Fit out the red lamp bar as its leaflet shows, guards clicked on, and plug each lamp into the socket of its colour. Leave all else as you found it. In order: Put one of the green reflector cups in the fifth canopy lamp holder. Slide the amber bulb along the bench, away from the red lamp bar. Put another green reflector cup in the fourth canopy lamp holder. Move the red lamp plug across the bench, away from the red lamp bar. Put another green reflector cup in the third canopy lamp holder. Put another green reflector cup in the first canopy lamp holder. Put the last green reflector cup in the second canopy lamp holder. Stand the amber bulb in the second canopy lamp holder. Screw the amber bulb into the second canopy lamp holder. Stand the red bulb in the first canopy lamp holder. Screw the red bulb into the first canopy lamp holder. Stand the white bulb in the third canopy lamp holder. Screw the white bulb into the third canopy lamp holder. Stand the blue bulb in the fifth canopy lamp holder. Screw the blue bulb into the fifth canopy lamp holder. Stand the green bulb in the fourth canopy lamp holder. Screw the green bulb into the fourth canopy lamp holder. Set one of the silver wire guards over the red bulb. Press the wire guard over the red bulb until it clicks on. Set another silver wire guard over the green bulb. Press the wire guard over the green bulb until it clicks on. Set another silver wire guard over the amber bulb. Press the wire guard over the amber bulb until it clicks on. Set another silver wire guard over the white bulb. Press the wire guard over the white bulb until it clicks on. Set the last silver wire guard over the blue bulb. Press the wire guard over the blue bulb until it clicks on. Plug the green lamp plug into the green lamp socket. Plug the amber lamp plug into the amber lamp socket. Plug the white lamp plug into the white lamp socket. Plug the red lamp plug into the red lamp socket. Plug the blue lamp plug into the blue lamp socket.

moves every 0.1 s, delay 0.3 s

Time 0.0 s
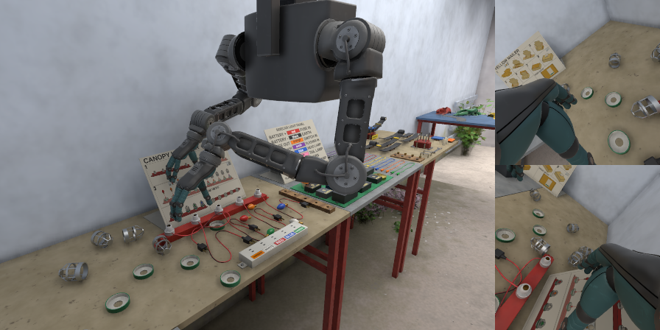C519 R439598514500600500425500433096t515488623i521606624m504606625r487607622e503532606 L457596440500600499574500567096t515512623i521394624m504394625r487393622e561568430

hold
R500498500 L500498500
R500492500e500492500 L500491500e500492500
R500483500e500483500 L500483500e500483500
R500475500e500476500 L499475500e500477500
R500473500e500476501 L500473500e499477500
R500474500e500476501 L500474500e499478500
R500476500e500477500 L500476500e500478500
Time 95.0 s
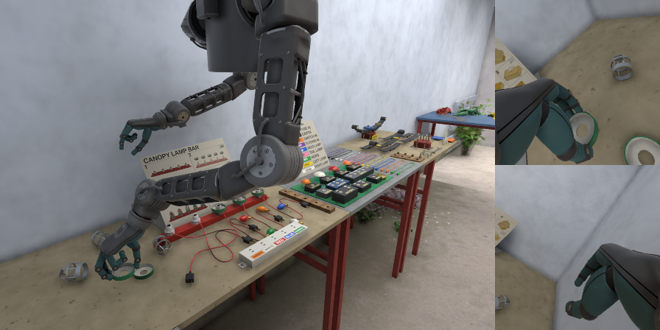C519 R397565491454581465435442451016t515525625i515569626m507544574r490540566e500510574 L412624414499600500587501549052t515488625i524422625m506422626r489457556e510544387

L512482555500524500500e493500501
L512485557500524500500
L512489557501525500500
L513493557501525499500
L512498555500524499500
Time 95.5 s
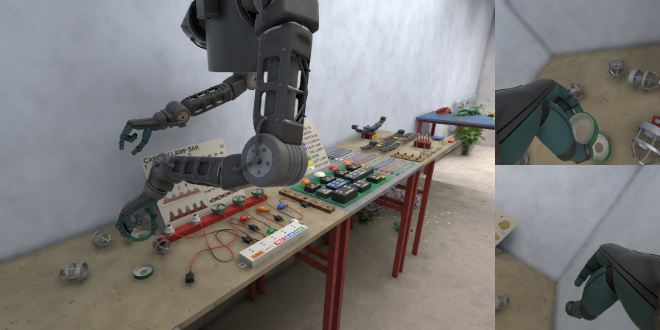C519 R397565491454581465435442451016t515525625i515569626m507544574r490540566e500510574 L418612440499600500600501508052t515488625i524422625m506422626r489457556e511543383

L511501554500523500500
L510504546501520500500e481499513
L508506536501516500500e483499511
L505506525501511500500e488499509
L504504517500507500500e492500507
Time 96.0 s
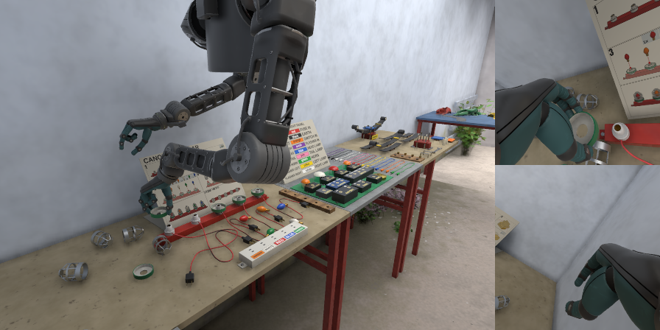C519 R397565491454581465435442451016t515525625i515569626m507544574r490540566e500510574 L423610469499600500594500467052t515488625i524422625m506422626r489457556e503544389

L502502508
L500501502500501500500
L500500500
hold
hold
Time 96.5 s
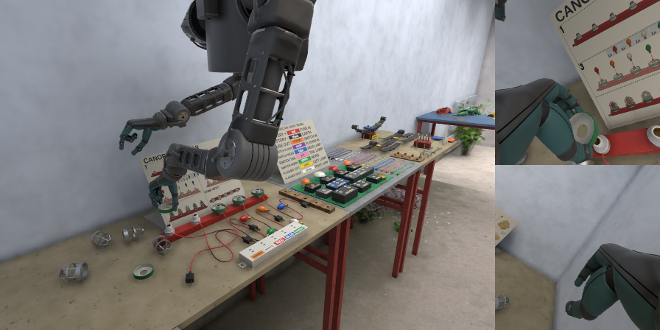C519 R397565491454581465435442451016t515525625i515569626m507544574r490540566e500510574 L425612479499600500588501453052t515488625i524422625m506422626r489457556e498543393

L500504499
L500508499
L500515499
L500521500
L500526499
L500527500
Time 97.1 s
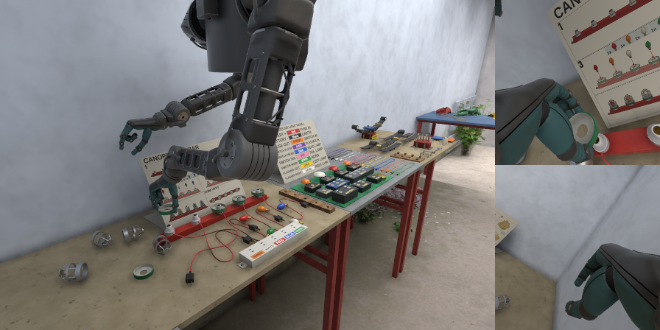C519 R397565491454581465435442451016t515525625i515569626m507544574r490540566e500510574 L425614478499600500588501453052t515488625i524422625m506422626r489457556e498543394

L499525500
L499522500
L499517500
L500513499
L500508500
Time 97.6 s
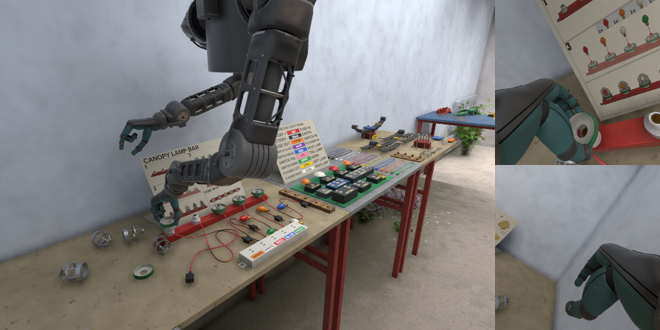C519 R397565491454581465435442451016t515525625i515569626m507544574r490540566e500510574 L425627478499600500588501453052t515488625i524422625m506422626r489457556e498544398

L500505500
L500503500
hold
hold
hold
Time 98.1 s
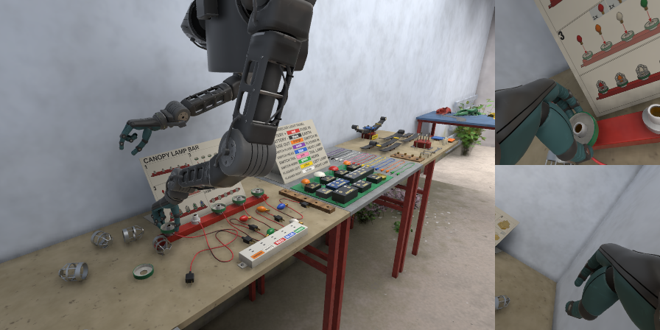C519 R397565491454581465435442451016t515525625i515569626m507544574r490540566e500510574 L425632478499600500588501453052t515488625i524422625m506422626r489457556e498544401

Lt501489499i499505499m500506499
Lt499500500i500501500m500501500
Lt500502500i500498500m500498500
Lt500504500i500496500m500496500
Lt500509500i500488500m500487500r500501502
Lt500511500i500487500m500486500r501502506
Lt500506500i500491500m500491500r501502508
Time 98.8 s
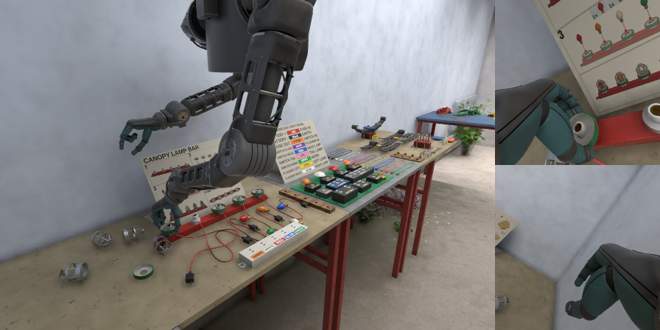C519 R397565491454581465435442451016t515525625i515569626m507544574r490540566e500510574 L425632478499600500588501453056t515491625i524420626m506420626r489457556e498545402

Lt500501500r501502506
L500499500r500501504
L500497500r500500503
L500494500
L500490499
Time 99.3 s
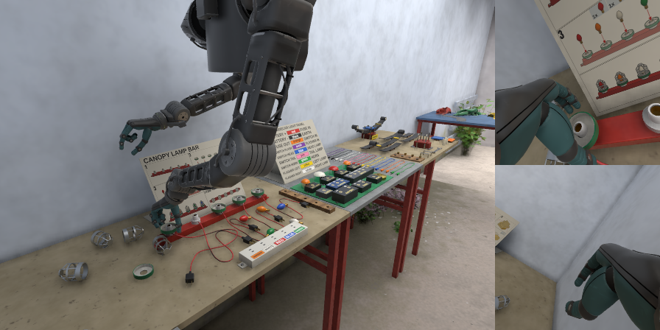C519 R397565491454581465435442451016t515525625i515569626m507544574r490540566e500510574 L425632478499600500588501453077t515500625i524408626m506407626r490460564e498545402

L499486495e498498489
L498484489500499499500e498497484
L495484480500498499500e500497479
L494486471500497500500e503497474
L492490461500496500500
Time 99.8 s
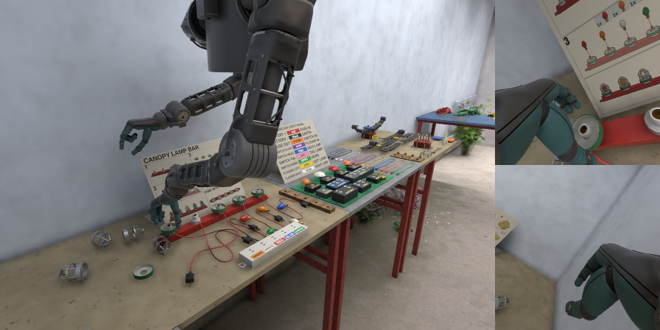C519 R397565491454581465435442451016t515525625i515569626m507544574r490540566e500510574 L425628477499600500588501453077t515499625i524408626m506407626r490460566e498544399

L490494453500495500500
L488499448500495500500
L488504447500495500500
L489509447500495500500
L489512449500495500500
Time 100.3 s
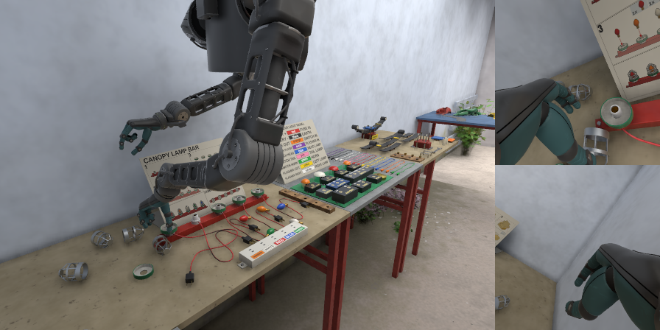C519 R397565491454581465435442451016t515525625i515569626m507544574r490540566e500510575 L421622459500600500591500459077t515499625i524408626m506407626r490460566e500542386

L490513455500495499500e499492482
L492513463500496499500e497493487
L493511473500497500500e498495492
L497510482
L498506489
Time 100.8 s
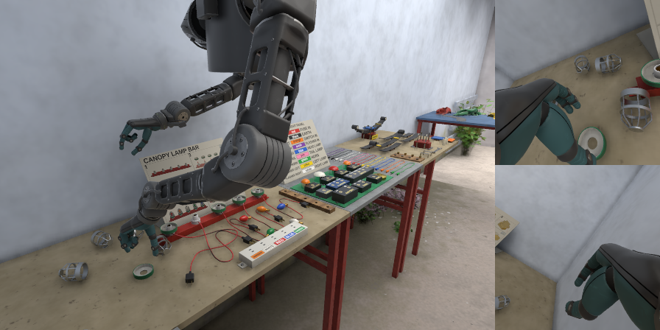C519 R397565491454581465435442451016t515525625i515569626m507544574r490540566e500510574 L416627434500600500594500467077t515499625i524408626m506407626r490460566e502538374

L499502495499499500500
hold
hold
hold
L501504503
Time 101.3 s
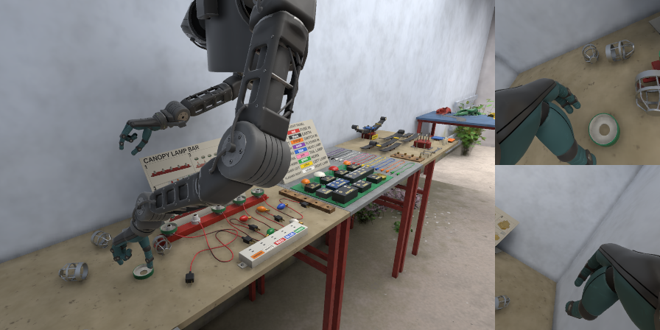C519 R397565491454581465435442451016t515525625i515569626m507544574r490540566e500510574 L415630427500600500595500470077t515499625i524408626m506407626r490460566e501537371

L502508508
L503515513
L503519515501501501500
L503521512
L502519507
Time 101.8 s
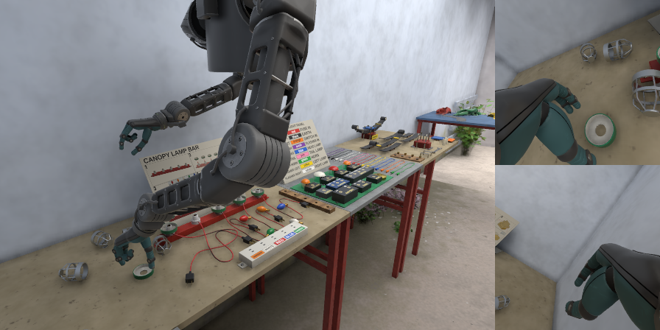C519 R397565491454581465435442451016t515525625i515569626m507544574r490540566e500510574 L415632429500600500595500470077t515499625i524408626m506407626r490460566e501537373

L501515503
L500510501
hold
L499501500
hold
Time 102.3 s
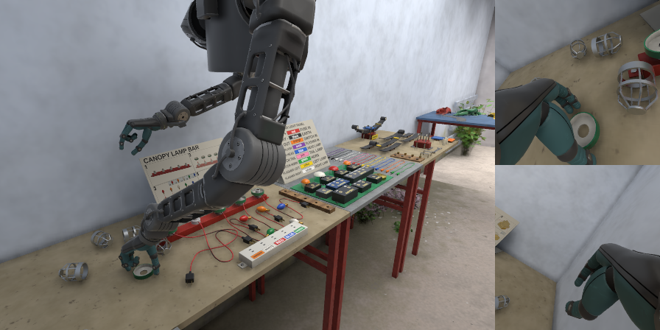C519 R397565491454581465435442451016t515525625i515569626m507544574r490540566e500510574 L416641433500600500595500469077t515499625i524408626m506407626r490460566e500541381

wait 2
Lt500489500i499511500m500511500
hold
Lt500490500i500511500m500512500
Lt500491500i500510500m500507500
Lt500497500i500505500m500506499
Lt500499500i500501500m500502499
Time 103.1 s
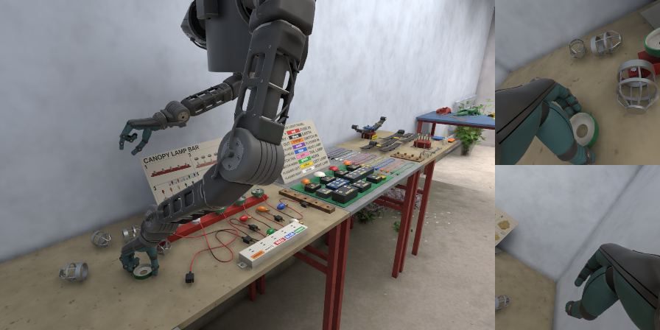C519 R397565491454581465435442451016t515525625i515569626m507544574r490540566e500510574 L416642433500600501595500469061t515491625i524416626m506415626r490460566e500541382

Lt501490499i499503499m500505498r500500498
Lt501481498i499507499m500508498r500500497
Lt502479497i499508499m500509498
Lt501478497i499511499m500512498r500500497
Lr500500497
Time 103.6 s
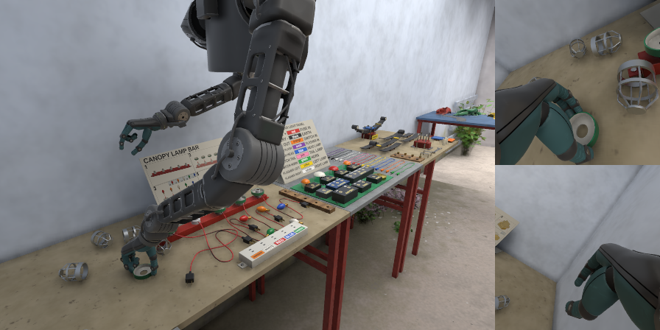C519 R397565491454581465435442451016t515525625i515569626m507544574r490540566e500510574 L416642433500600501595500469054t515490625i524421626m506420625r490460566e500541382

hold
Lr500500497
hold
hold
L500498500r500499497
L501494500
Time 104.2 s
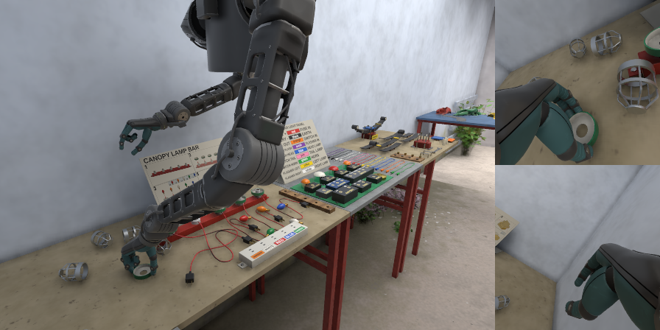C519 R397565491454581465435442451016t515525625i515569626m507544574r490540566e500510574 L416642433500600500595500469052t515488625i523421626m506421626r490459560e500541382

L501488501
L502483504500501500500r500499499
L505475511500503500500
L508469517500505500500e502494483
L513464526500508500500
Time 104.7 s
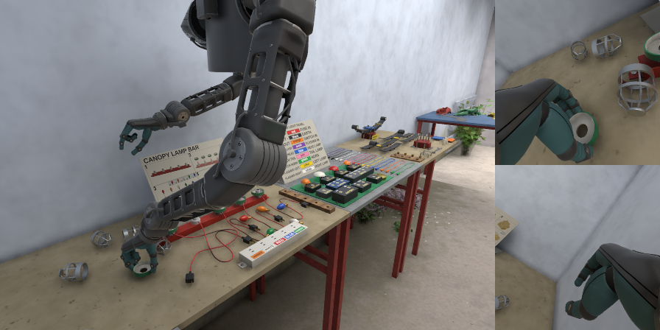C519 R397565491454581465435442451016t515525625i515569626m507544574r490540566e500510574 L416639434500600500595500469052t515488625i523421626m506421626r490459556e501541381

L516462532500510499500
L520464540500511499500
L522468545501511499500
L524474550501512500500
L525479552501512500500
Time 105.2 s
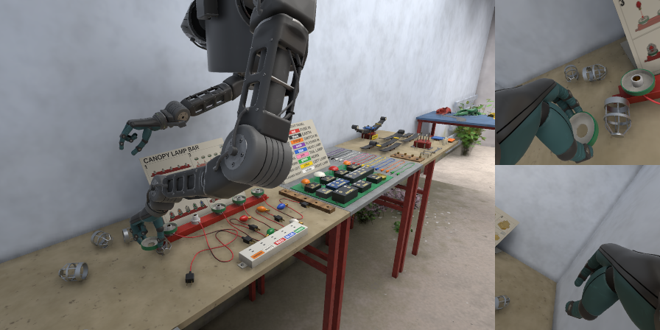C519 R397565491454581465435442451016t515525625i515569626m507544574r490540566e500510575 L422622445500600500591500458052t515488625i523421626m506421626r490458556e502538374

L525484553500512500500e491505519
L525488554500512499500
L525493553501512499500
L525498551501511499500
L523502545501510500500
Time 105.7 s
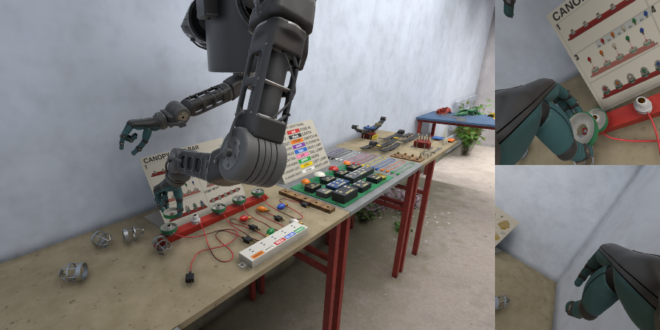C519 R397565491454581465435442451016t515525625i515569626m507544574r490540566e500510574 L434611471500600501580500440052t515488625i523421626m506421626r490458556e500540379

L518505538500508500500
L513505526500506500500
L508504517500504500500
L504502508
hold
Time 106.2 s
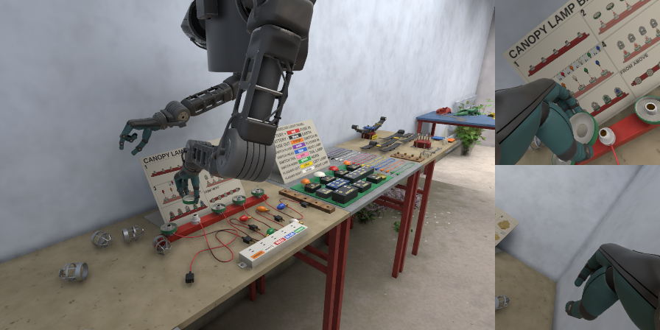C519 R397565491454581465435442451016t515525625i515569626m507544574r490540566e500510574 L444611493501600501569500428052t515488625i523421626m506421626r490458556e497543393

hold
hold
L500503500
L500508500
L500516500
L499521500e497500506
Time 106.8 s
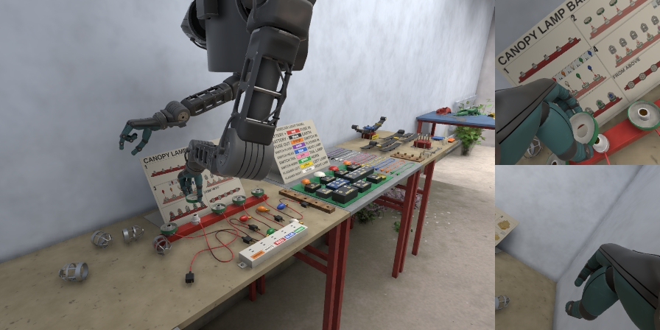C519 R397565491454581465435442451016t515525625i515569626m507544574r490540566e500510574 L446612497501600501567500426052t515488625i523421626m506421626r490458556e497543396

L499526500t500479496i500510498r499499500
L498527500
L500525500
L500521501
L500517500
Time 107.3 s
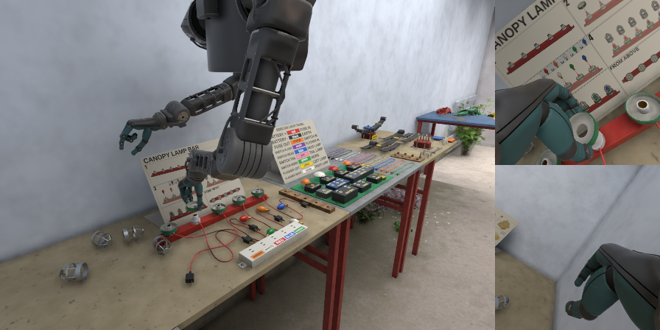C519 R397565491454581465435442451016t515525625i515569626m507544574r490540566e500510574 L445622497501600501567500426052t515488624i524422625m506421626r490457556e496544399

L500514500
L499509500
L500505500
L500502500
hold
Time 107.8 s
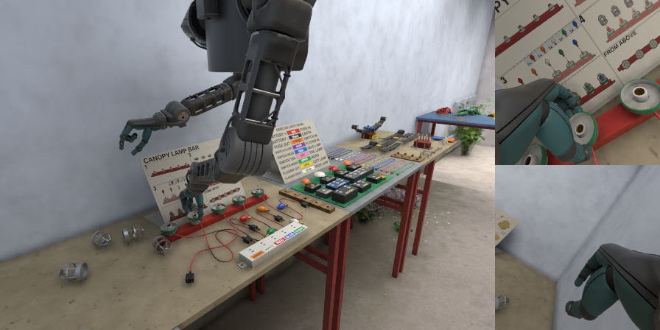C519 R397565491454581465435442451016t515525625i515569626m507544574r490540566e500510574 L445631497501600501567500426052t514488624i524422625m506421626r489457556e497544403

L500500500t502478497
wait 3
Lt502484498i499507499m500509498
Lt501494500i500502500m500503500
Lt500501500i500499500m500499500
Lt499503500i500497500m500497500
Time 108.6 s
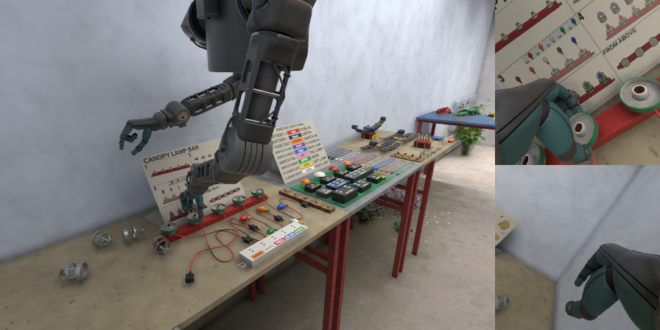C519 R397565491454581465435442451016t515525625i515569626m507544574r490540566e500510574 L445632497501600501567500426052t514488624i524422625m506421626r489457556e497544404

Lt499505500i500495500m500495500
Lt500512500i500486500m500486499r500502504
Lt500509500i499489500m500489499r500501505
Lt501505500r501501505
Lt501500500m500499500r501501505
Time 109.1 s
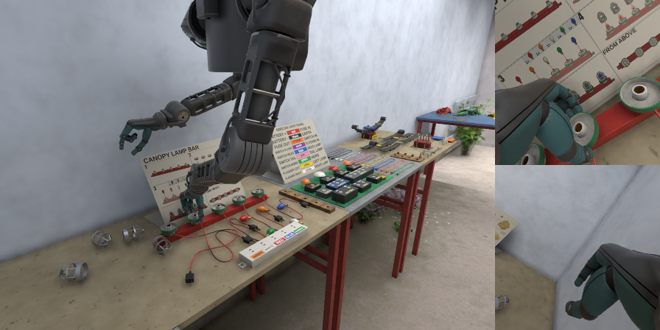C519 R397565491454581465435442451016t515525625i515569626m507544574r490540566e500510574 L445632497501600501567500426058t514491624i525419625m506418626r489457556e497544404

L500498500r501501505
L500496500t500499500r500501504
L500492500500500499500
L500488499501501499500
L499482499502503497500
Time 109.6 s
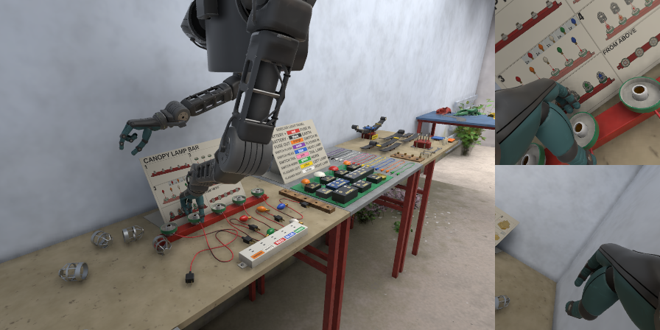C519 R397565491454581465435442451016t515525625i515569626m507544574r490540566e500510574 L445632497501600501567500426077t515499624i524408625m506407625r490459564e497544404

L499478499504505495500
L498478500505506494500
L499481498505506494500
L500486499504506494500
L499490499504505495500e480490491
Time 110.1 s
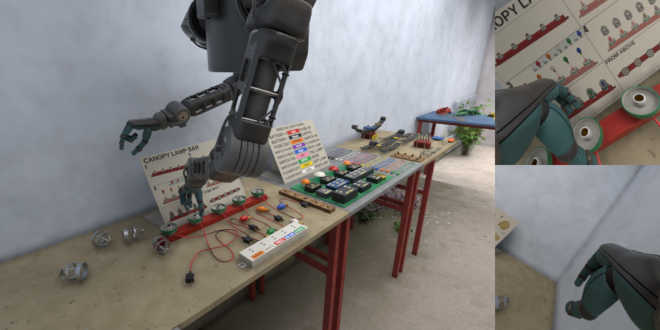C519 R397565491454581465435442451016t515525625i515569626m507544574r490540566e500510574 L445625497505600504564500423076t515499624i524408625m506408625r490460566e494543399

L499495500
hold
L501500501500500499500
hold
hold
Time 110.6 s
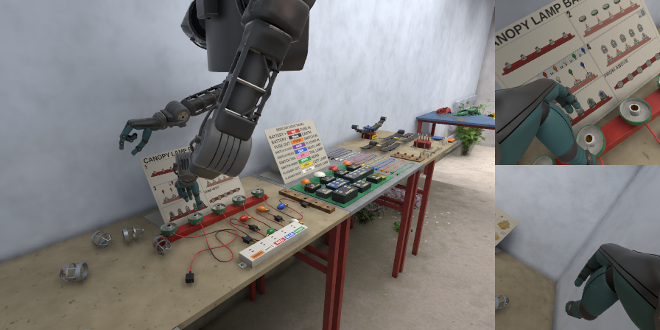C519 R397565491454581465435442451016t515525625i515569626m507544574r490540566e500510574 L445618496513599510558500418076t515499624i524408625m506408625r490460566e485539393

hold
B497499496
B488497485
B476494469
B463490452
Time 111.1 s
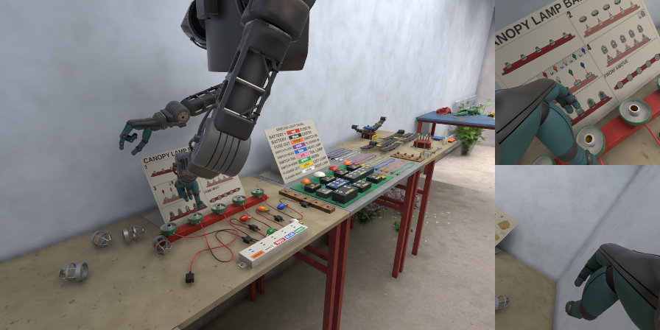C519 R397565491454581465435442451016t515525625i515569626m507544574r490540566e500510574 L445618497514598510558500418076t515499624i524408625m506408625r490460566e485539393

B453485439
B446481430
B444477426
B445475425
B450474429
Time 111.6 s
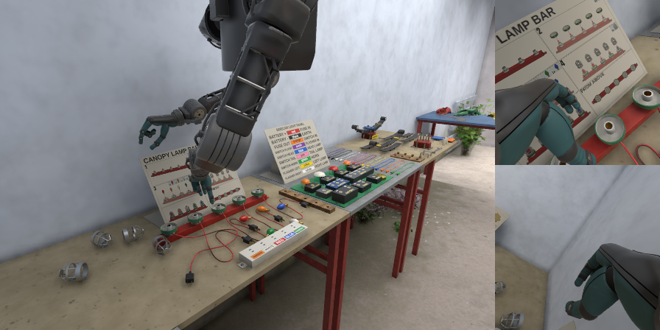C519 R410565512450581471430442459016t515525625i515569626m507544574r490540566e523510583 L459618512515598508547500412076t515499624i524408625m506408625r490460566e486539405

B458475438
B468478451
B478484466
B490492483
hold
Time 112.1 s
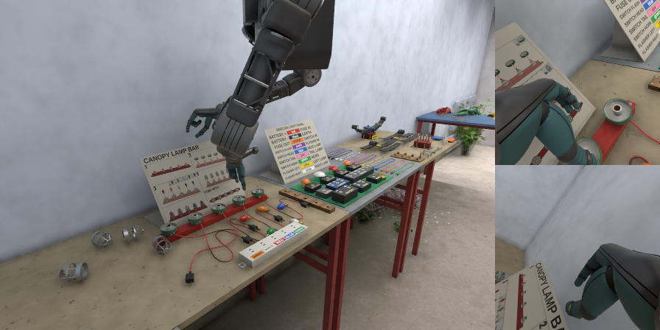C519 R444565555444581484422442477016t515525625i515569626m507544574r490540566e570510595 L491618543517598504524500403076t515499624i524408625m506408625r490460566e491539432

hold
hold
hold
hold
hold
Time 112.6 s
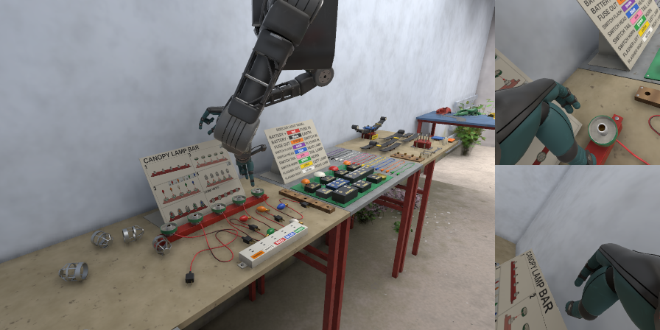C519 R452565564443581487421442482016t515525625i515569626m507544574r490540566e581510597 L498618549517599503518500402076t515499624i524408625m506408625r490460566e492539439

hold
L501500495500501499500
L502500489
L502503479500502498500
L504507472501503496500
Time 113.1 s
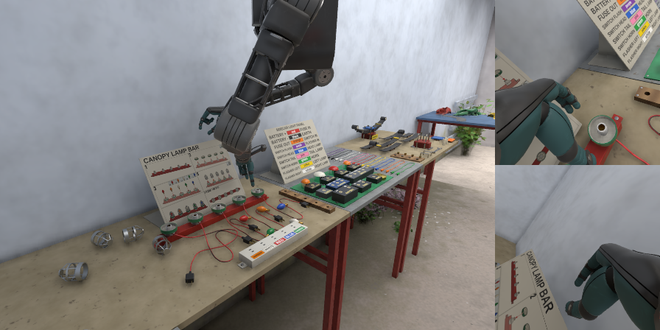C519 R453565565443581487421442482016t515525625i515569626m507544574r490540566e581510597 L499618549517598503518500402076t515499624i524408625m506408625r490460566e492539439

L504514464501504494500
L505519461501505494500
L505523465500504494500
L504522472500504495500
L502519482
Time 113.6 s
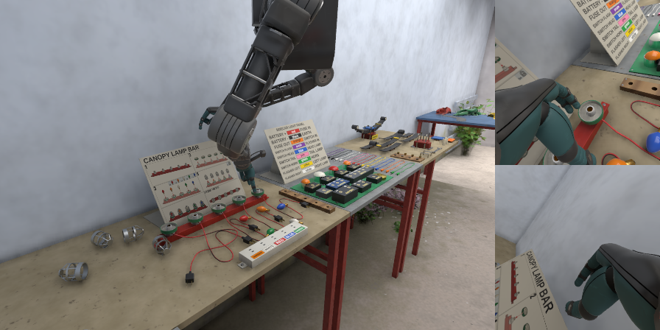C519 R453565565443581487421442482016t515525625i515569626m507544574r490540566e581510597 L501622537523597503513500401076t515499624i524408625m506408625r490460566e489537431

L501513489500502498500
L501507495
hold
hold
hold
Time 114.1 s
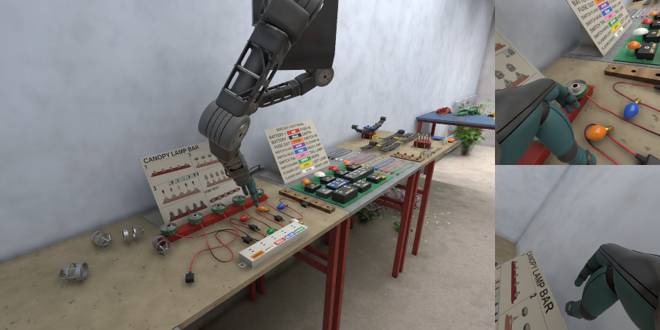C519 R453565565443581487421442482016t515525625i515569626m507544574r490540566e581510597 L503631526529596502508500400076t515499624i524408625m506408625r490460566e485534427

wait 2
L504503502t500494500i500507500m500506500
L508506503t500488500i500513500m500512500
L514512504501500501500t500488500i500513500m500512500
L515516504t500489500i500511500m500512500
L513519503t500497500i500505500m500505500
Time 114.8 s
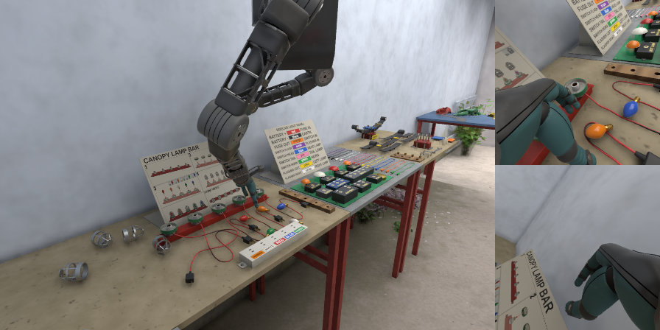C519 R453565565443581487421442482016t515525625i515569626m507544574r490540566e581510597 L503631526529596502508500400074t515498624i524409625m506409625r490460566e484534427

L507518502t500497500i500503500m500504500
L503515500t500497500
L502510500t500501500m500501500
Lt500495499i500503499m500503499
Lt500499500i501500500m500501500
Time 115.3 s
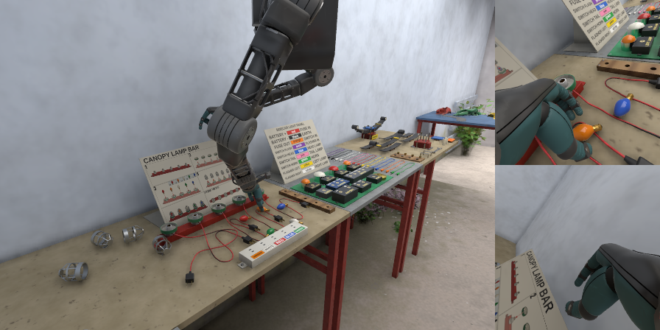C519 R453565565443581487421442482016t515525625i515569626m507544574r490540566e581510597 L509639527529596503508500400047t515485624i524424625m506423625r490460566e489537432

Lt500491499i500503500m500504499r500500499
Lt500500501i500499501m500499501r500500501
Lt500501500m500499500
Lr500500501
Lm500499500
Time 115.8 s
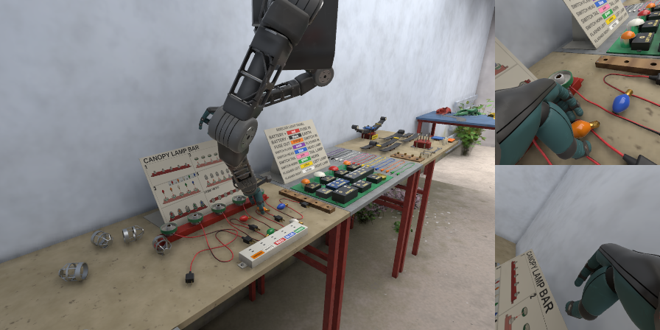C519 R453565565443581487421442482016t515525625i515569626m507544574r490540566e581510597 L509642527529596503508501400040t515481624i524426625m506426625r490460566e489537434

L499500499
hold
hold
hold
Lt500494500i500507500m500506500
Lt500488500i500513500m500512500
